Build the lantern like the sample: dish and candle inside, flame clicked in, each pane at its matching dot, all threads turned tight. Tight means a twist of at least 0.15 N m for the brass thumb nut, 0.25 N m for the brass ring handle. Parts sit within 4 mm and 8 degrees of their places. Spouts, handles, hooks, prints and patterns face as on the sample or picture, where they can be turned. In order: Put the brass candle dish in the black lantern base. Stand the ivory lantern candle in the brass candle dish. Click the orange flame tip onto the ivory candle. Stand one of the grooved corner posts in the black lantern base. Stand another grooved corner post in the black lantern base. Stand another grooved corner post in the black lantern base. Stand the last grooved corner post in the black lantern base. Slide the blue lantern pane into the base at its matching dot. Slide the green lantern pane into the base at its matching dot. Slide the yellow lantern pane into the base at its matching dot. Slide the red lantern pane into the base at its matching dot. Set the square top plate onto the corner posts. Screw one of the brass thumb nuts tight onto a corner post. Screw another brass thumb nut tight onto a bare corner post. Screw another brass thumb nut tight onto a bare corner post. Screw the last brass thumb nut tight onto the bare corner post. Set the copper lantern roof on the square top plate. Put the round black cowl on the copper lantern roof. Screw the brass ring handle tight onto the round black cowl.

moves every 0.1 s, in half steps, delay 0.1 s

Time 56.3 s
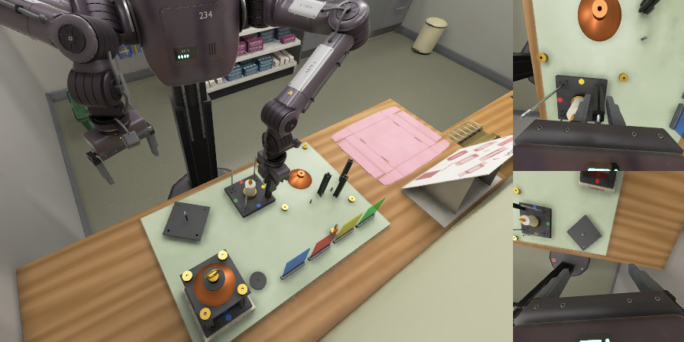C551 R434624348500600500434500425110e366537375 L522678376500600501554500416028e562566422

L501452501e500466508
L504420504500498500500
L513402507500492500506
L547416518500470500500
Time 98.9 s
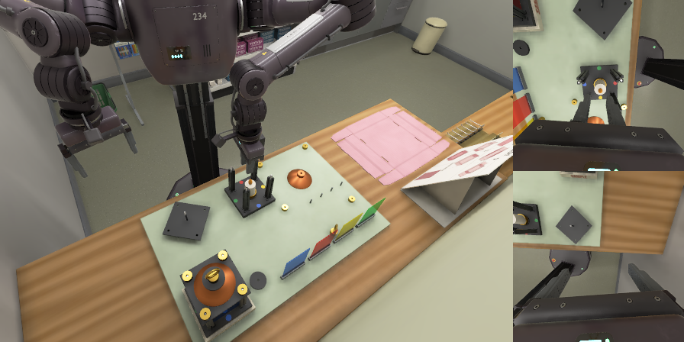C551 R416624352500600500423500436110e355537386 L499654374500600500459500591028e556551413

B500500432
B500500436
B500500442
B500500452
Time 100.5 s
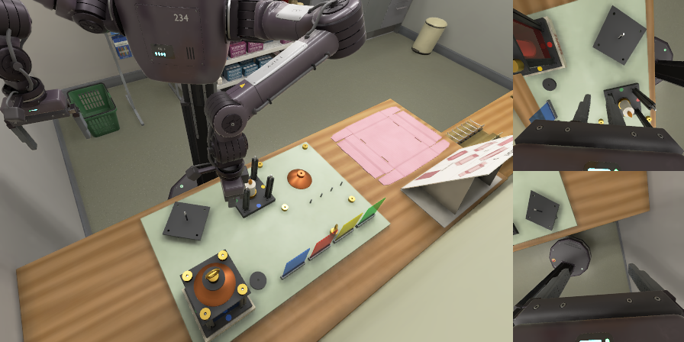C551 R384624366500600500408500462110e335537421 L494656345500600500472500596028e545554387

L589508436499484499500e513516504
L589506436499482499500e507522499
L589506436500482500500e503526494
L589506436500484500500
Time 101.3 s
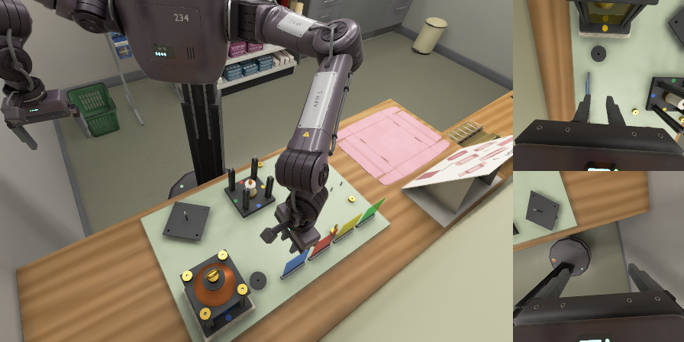C551 R384624366500600500408500462110e335537421 L533660315499600500449500586028e547563385

L521532487
L504522499499498499500
L500510503
hold
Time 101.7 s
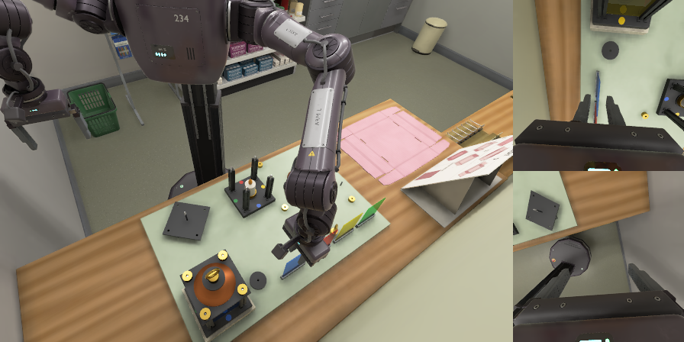C551 R384624366500600500408500462110e335537421 L537667312500600500447500585028e544570383

hold
hold
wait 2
L497498503
L494498503
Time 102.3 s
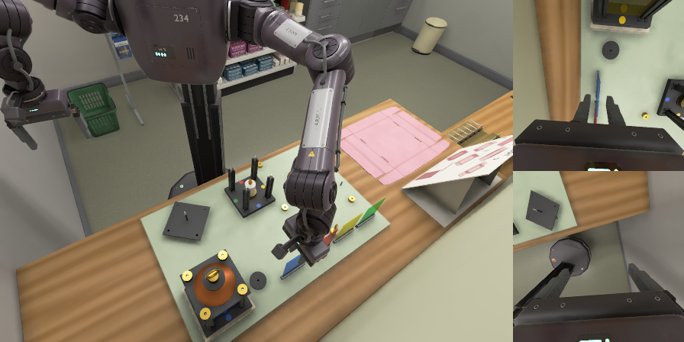C551 R384624366500600500408500462110e335537421 L537667312500600500447500585028e544570383

L496498504
hold
hold
L510512504
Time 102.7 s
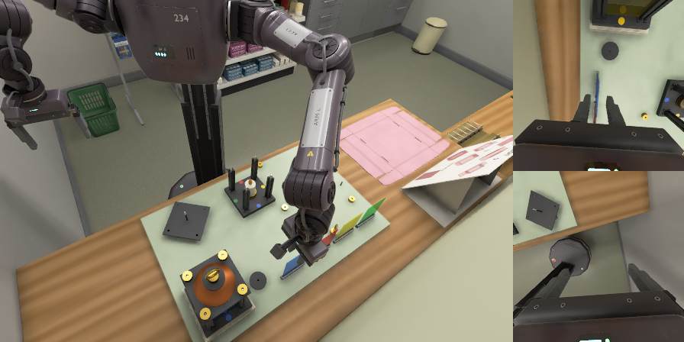C551 R384624366500600500408500462110e335537421 L536667312500600500447500585028e544570382

L518528507500498500500
L516546507
L506554506e489548489
L500544503e486544489
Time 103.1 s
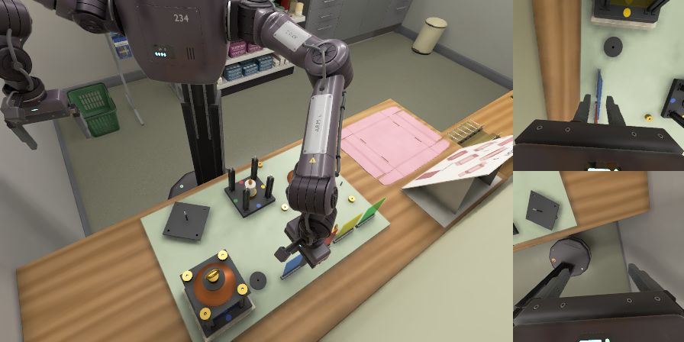C551 R384624366500600500408500462110e335537421 L539673313500600500446500584028e544573382

L500528503e484522493
L497512503
hold
hold
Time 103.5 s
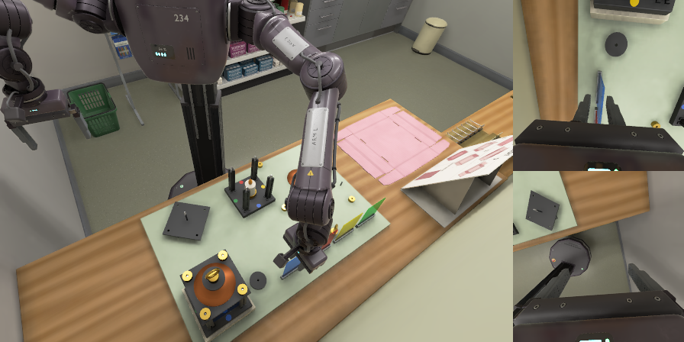C551 R384624366500600500408500462110e335537421 L539681313500600500446500584028e543579381

L500498503500500500472
L500498503
hold
hold
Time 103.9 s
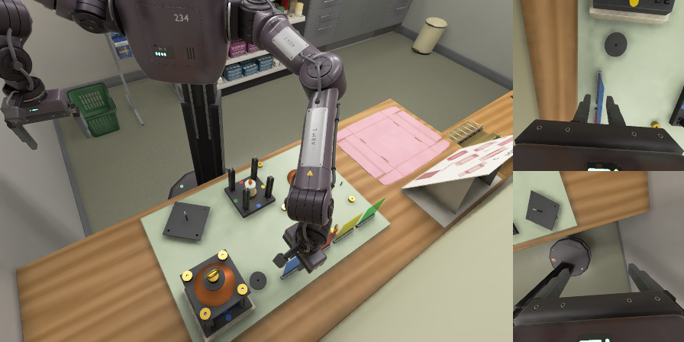C551 R384624366500600500408500462110e335537421 L539681313500600500446500584026e542579381

hold
hold
hold
hold
hold
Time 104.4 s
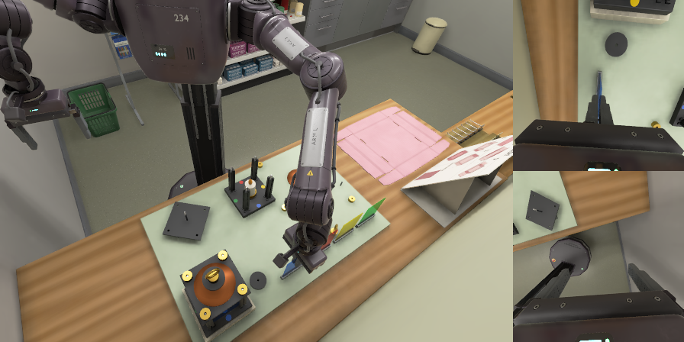C551 R384624366500600500408500462110e335537421 L539681313500600500446500584002e543579381

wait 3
L499478507
L496456510
L489434526
L480422543
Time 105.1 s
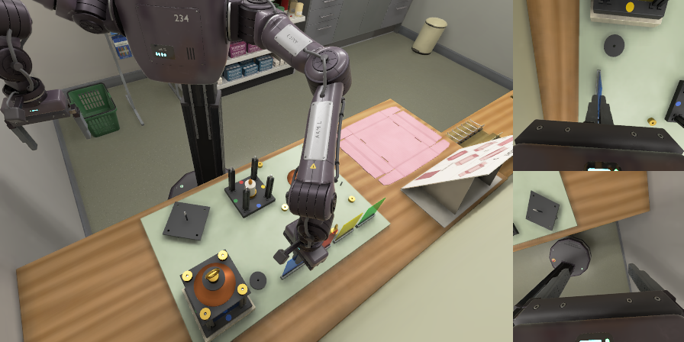C551 R384624366500600500408500462110e335537421 L538675314500600500446500584002e545576383

L469424560
L462438575
L458446582
L457448584e534470542
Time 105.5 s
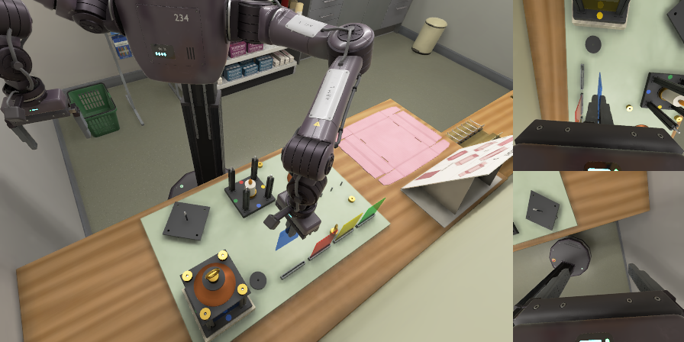C551 R384624367500600500408500462110e335537421 L531659328500600499446501584002e556568392

L457450584e526462539
L455450585e520464537
L457450587e517470534
L457448587e516476532
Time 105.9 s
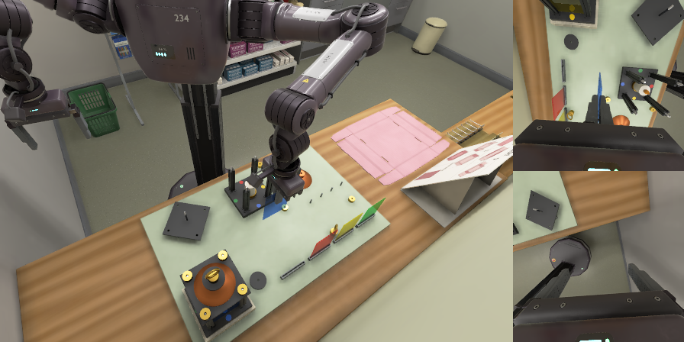C551 R384624366500600500408500462110e335537421 L522648346500600499446501584002e564561403

L455450585e510472530
L458456582e506470525
L468482567e502476516
L476508547e499488504
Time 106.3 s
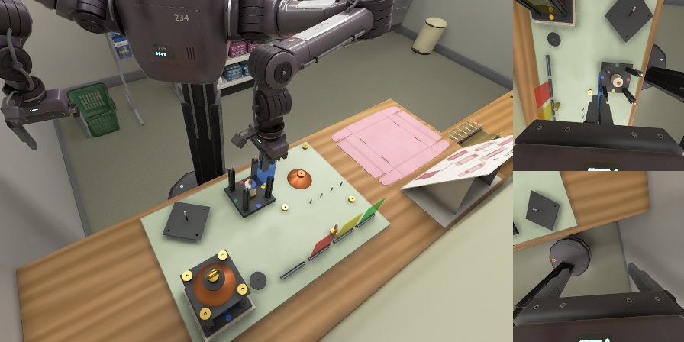C551 R384624366500600500408500462110e335537420 L513638364500600499446501584002e567555411

L486518526e496496496
L496516507
L500514500
L500512503
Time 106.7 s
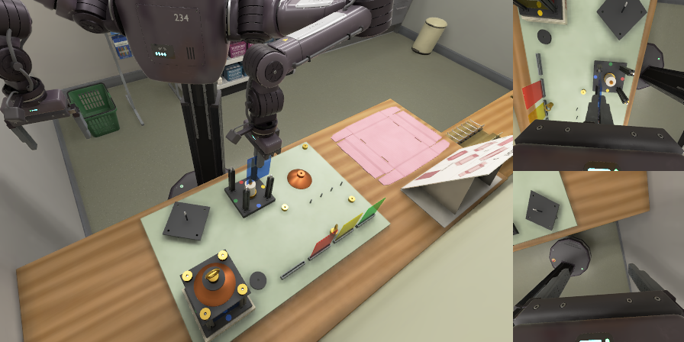C551 R384624366500600500408500462110e335537420 L510642368500600500446500584002e567553411

hold
hold
hold
hold
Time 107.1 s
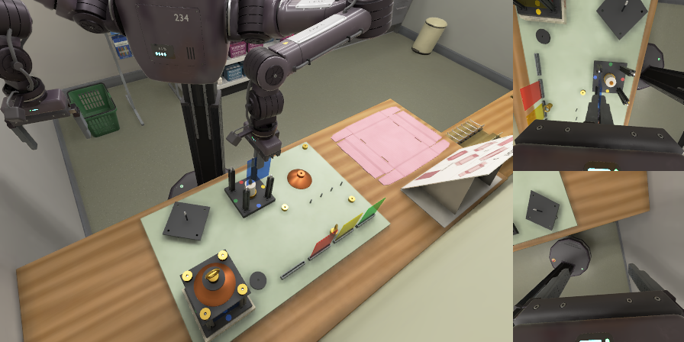C551 R384624366500600500408500462110e335537420 L510643369500600500446500584002e567554411

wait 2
L501500501
L500500500
L500500500
hold
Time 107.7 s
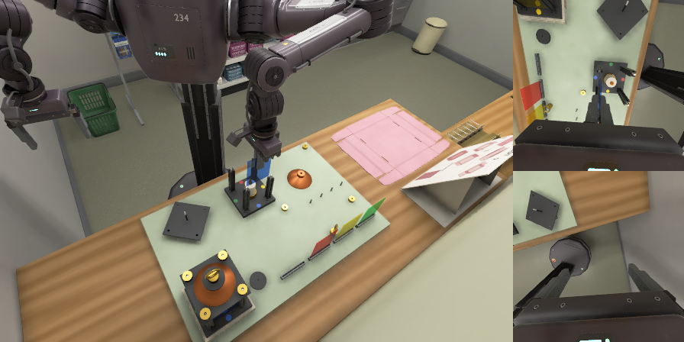C551 R384624366500600500408500462110e335537420 L510643368500600500446500584002e567554411

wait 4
L503500506
L507500507
L507500507500498500500
L503502506
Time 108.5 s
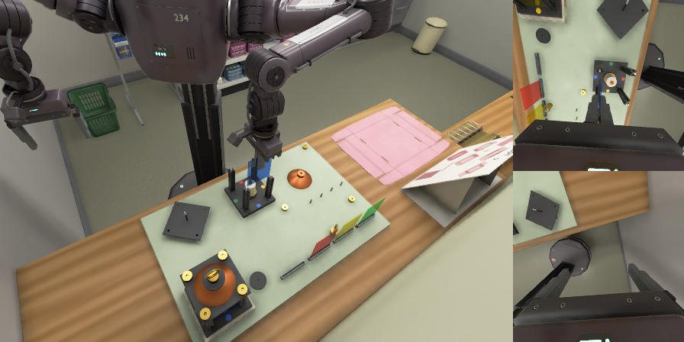C551 R384624366500600500408500462110e335537420 L511644369500600500446500584002e568555412

L501510504
L500518503
L499518501
L499512501
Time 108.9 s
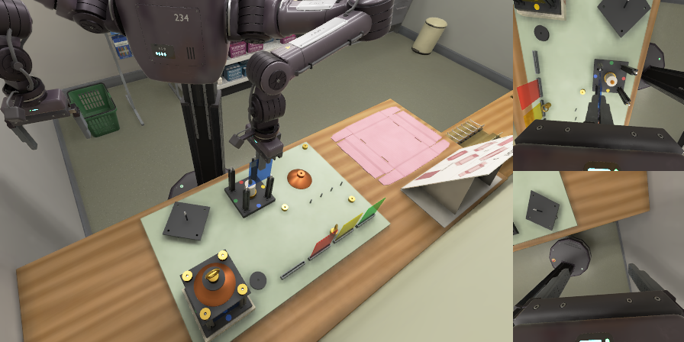C551 R384624366500600500408500462110e335537420 L512646369500600500445500584002e568556411

L500508503
L500508503
hold
hold
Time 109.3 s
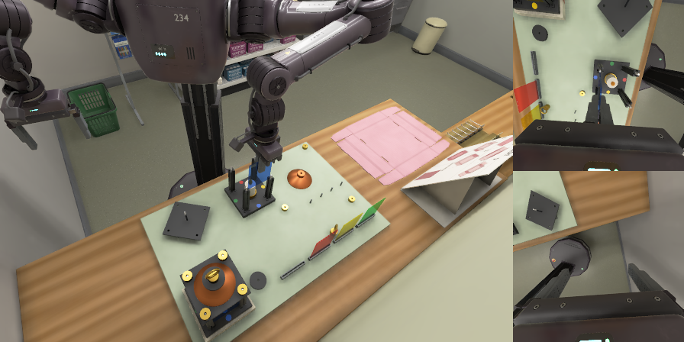C551 R384624366500600500408500462110e335537420 L511648369500600500445500584002e568557411

hold
L501500501
L503496503
L500494503
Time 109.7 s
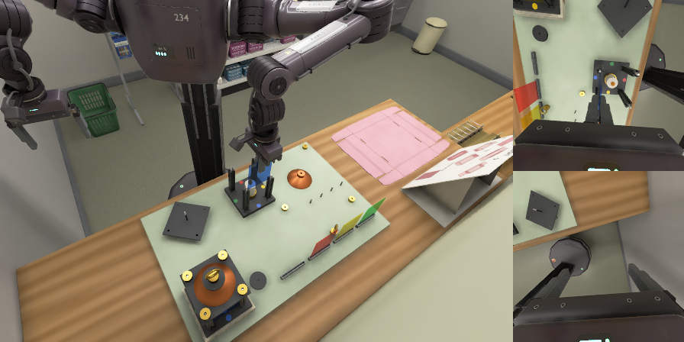C551 R384624366500600500408500462110e335537420 L512648369500600500445500584002e568557411

L499492504
hold
L500496503
hold
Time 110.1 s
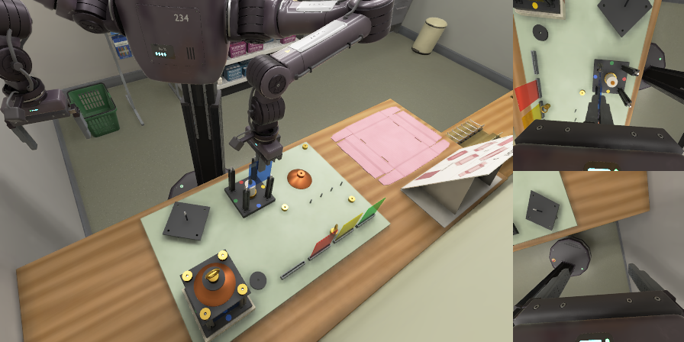C551 R384624366500600500408500462110e335537420 L512647369500600500445500584002e568556411

hold
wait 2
L500500503
L500504503
L500506503
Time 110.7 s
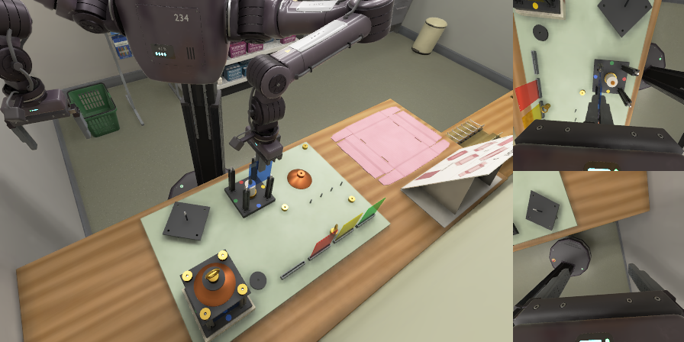C551 R384624366500600500408500462110e335537420 L512647369500600500445500584002e568556411

L501504501
L501504501
hold
hold
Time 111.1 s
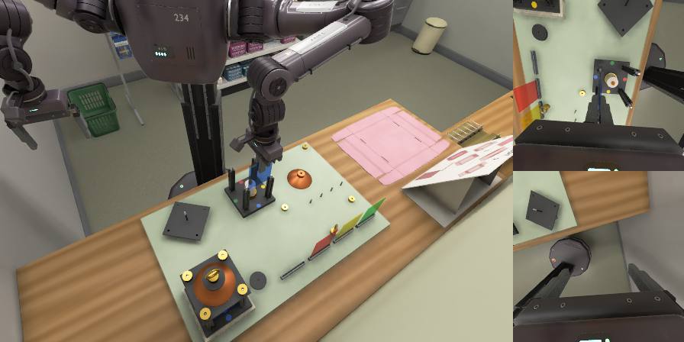C551 R384624366500600500408500462110e335537420 L512649369500600500445500584002e568557411

hold
L500516503
L500536503
L499554501
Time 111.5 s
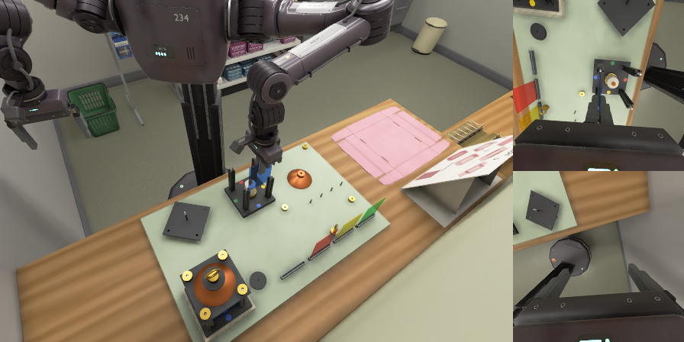C551 R384624366500600500408500462110e335537420 L512652369500600500445500584002e568557410

L499568501
L500574503e493538476
L500570503e500550483
L500558503e497550486
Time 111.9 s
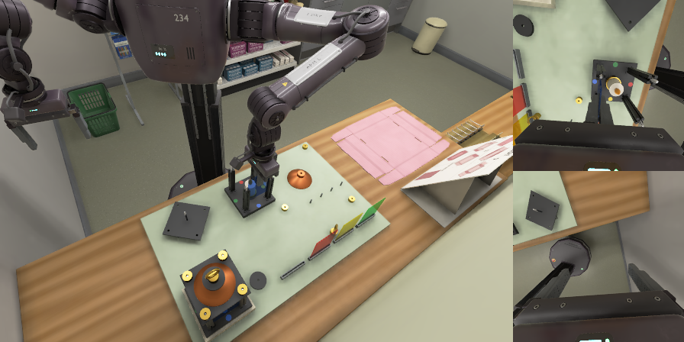C551 R384624366500600500408500462110e335537420 L512667369500600501445500584002e567563406

L500544503e499536490
L500526503e496522493
L500514503
L500508503
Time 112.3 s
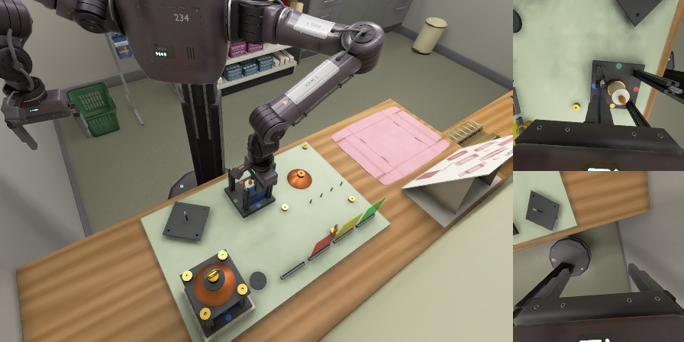C551 R384624366500600500408500462110e335537420 L512676369500600500445500584002e567571404

L499504501
L499504501
hold
hold
L500500503500500500518
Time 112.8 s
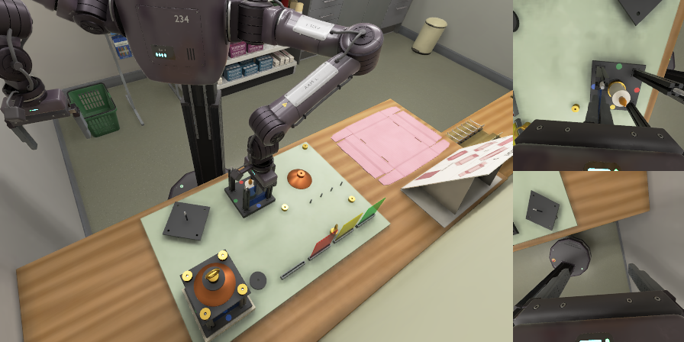C551 R384624366500600500408500462110e335537421 L512677369500600500445500584002e566572404

hold
hold
hold
hold
hold
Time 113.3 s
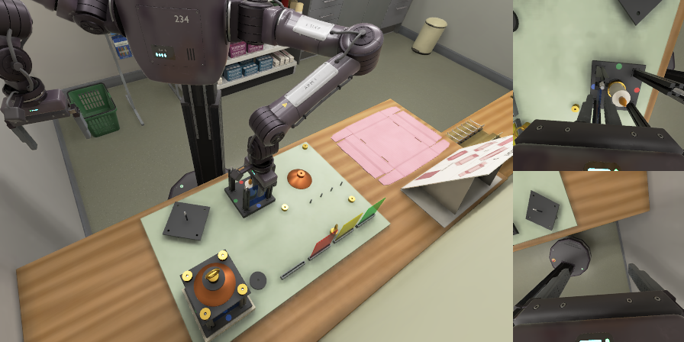C551 R384624366500600500408500462110e335537421 L512677369500600500445500584020e566572404

hold
hold
R500488503 L500480500
R500478503 L501458501
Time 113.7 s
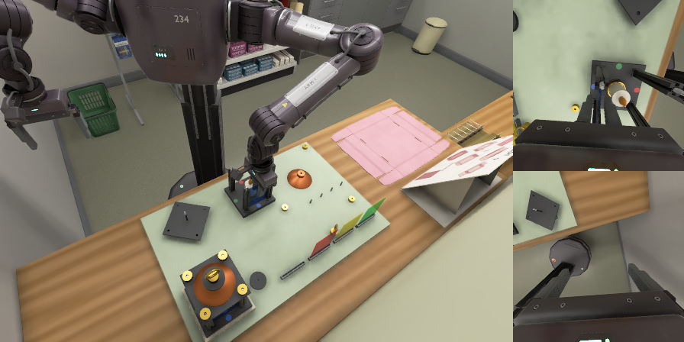C551 R384624366500600500408500462110e335537421 L512677369500600500445500584020e566572404

R500476503 L504432501
R499480504 L514420497
R500488503 L547454484
R500494503 L576502474e519502532
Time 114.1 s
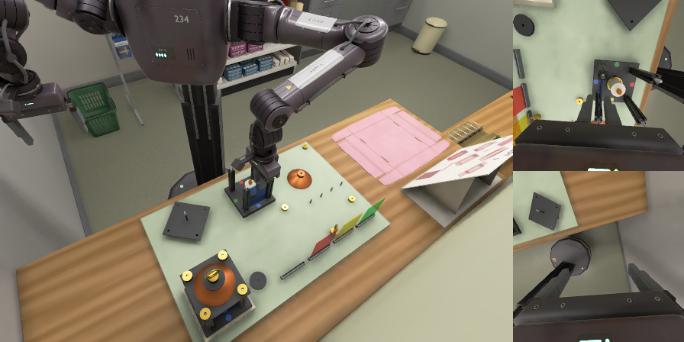C551 R384619366500600500408500462110e335536422 L513664369500600500445500584020e569569409

R501498501 L580540473e513508521
L569556476
L548550486
L527532493
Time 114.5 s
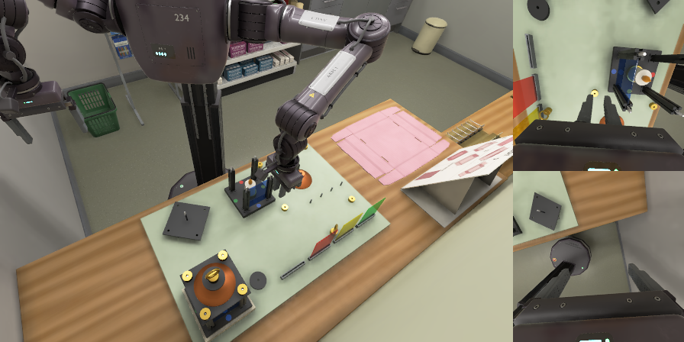C551 R384619366500600500408500462110e335536422 L529670363500600501445499584020e572571414

L511514497
hold
hold
hold
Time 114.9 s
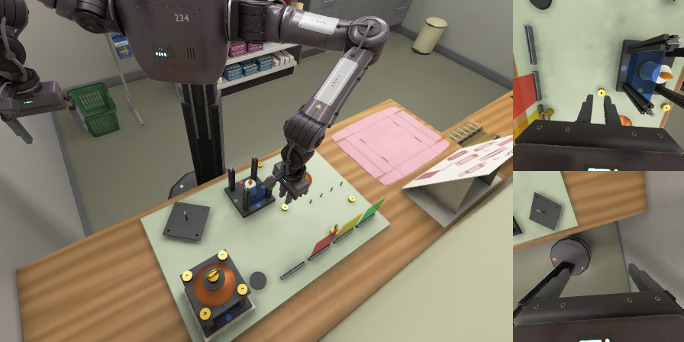C551 R384619366500600500408500462110e335536422 L533675361500600500445500584020e572572414

hold
hold
R497500503
hold
hold
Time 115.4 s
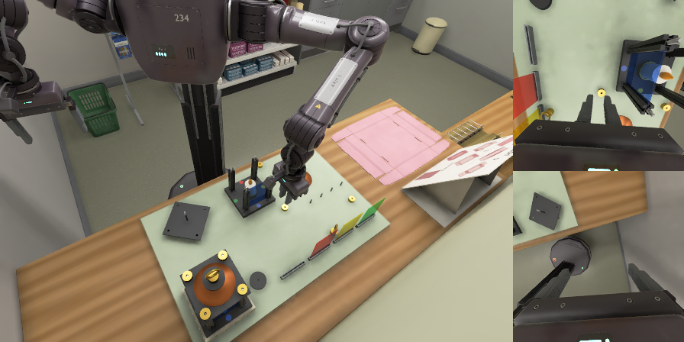C551 R384619366500600500408500462110e335536422 L533675361500600500445500584020e572572414

hold
R499498501 B498504505
B491514519
B483526536
B478533545
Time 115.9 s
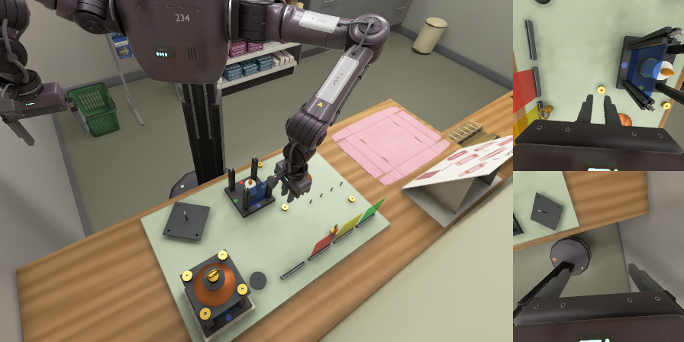C551 R387620365501600500408501460110e339536421 L537674364501600501443500582020e576572419

B480531542
B487521527
hold
hold
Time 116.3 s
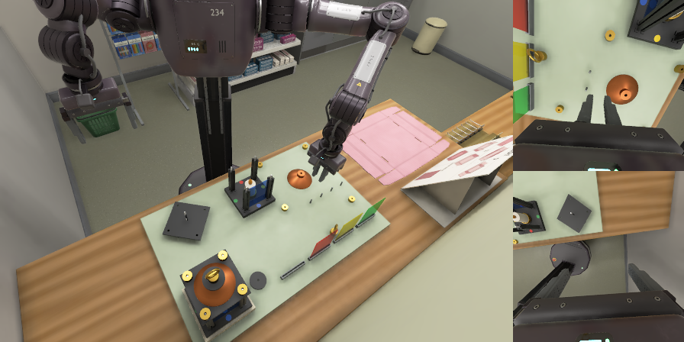C551 R417617370499600499414498449110e358536416 L565675386499600500434499575020e594572443

hold
R493502499
hold
hold
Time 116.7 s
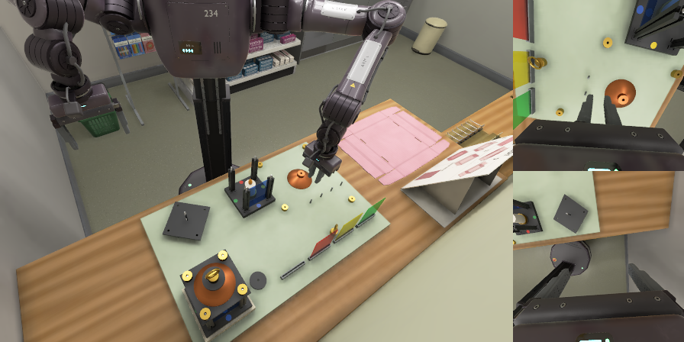C551 R410620366501600500414501450110e356536416 L559674382501600501434500576020e593572441

hold
hold
hold
hold
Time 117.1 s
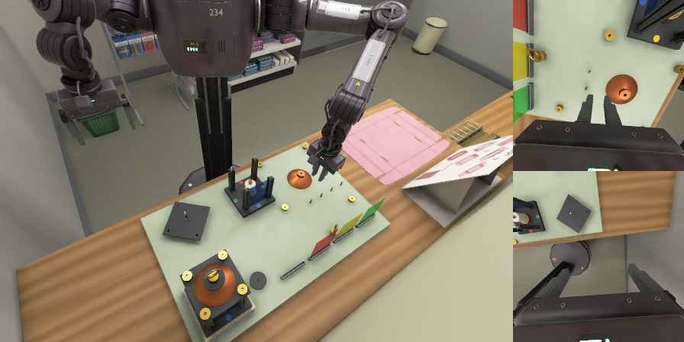C551 R414619368500600499414499449110e357536416 L563675385500600500434500575020e593572442

L514492491500502500510
L537486480500504500500e500506497
R503496506 L562476463500506500500
L580472450500508500500
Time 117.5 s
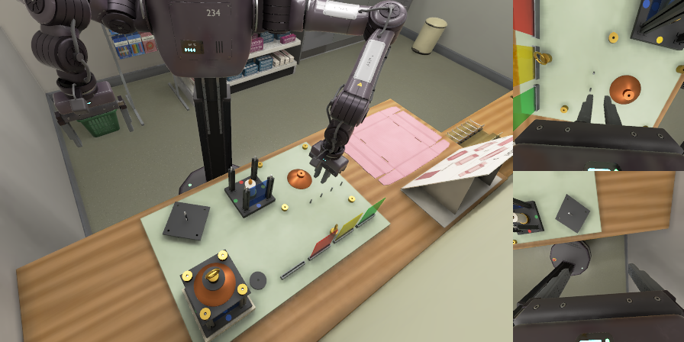C551 R413619368500600500414500449110e357536416 L565673381500600500435500576020e593572442

L587466437499510499500
L590464434499510499500
L590464437500510500500
L589468439500510500500
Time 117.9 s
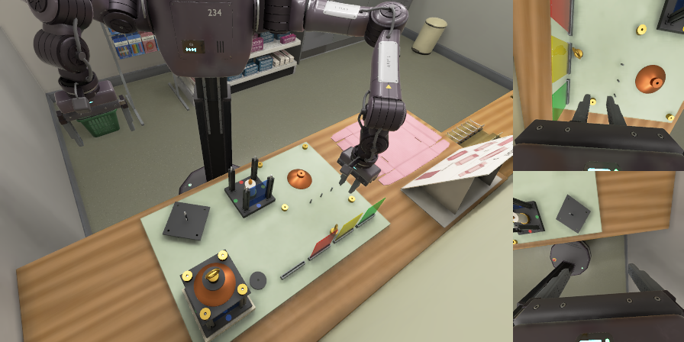C551 R413619368500600500414500449110e357536416 L585666368500600500441500581030e591571437

L575486450499508499500
L558508464500506497500
L532520481
L507522496499500499500
